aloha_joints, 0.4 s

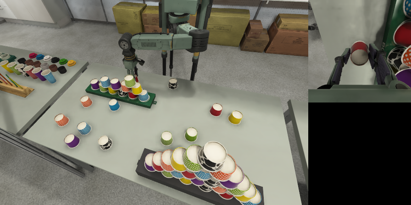R joints -34 106 85 117 -106 -87 7, 608 -187 875, 0 0 -100, 100 0 0, 51. Torso joints 608. Base. Camera 1234 217 1517, -57 -26 -78, -33 94 -7
[-0.601, 1.849, 1.481, 2.047, -1.855, -1.520, 0.117, 0.42, 0.608, 0.000, 0.000, 0.000]

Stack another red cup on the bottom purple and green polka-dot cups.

[-0.387, 1.920, 1.447, 1.817, -1.936, -1.600, 0.113, 0.42, 0.607, 0.000, 0.000, 0.000]
